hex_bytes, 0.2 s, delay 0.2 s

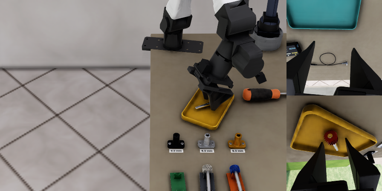R 171 724 793, -43 89 -13, 29 0 -96, 44. L 611 633 655, 2 100 5, 97 0 -23, 75. Camera 744, -1 66 75, 100 2 0

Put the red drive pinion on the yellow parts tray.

7F57FD7E780D8027FB6AE800800800800800800000
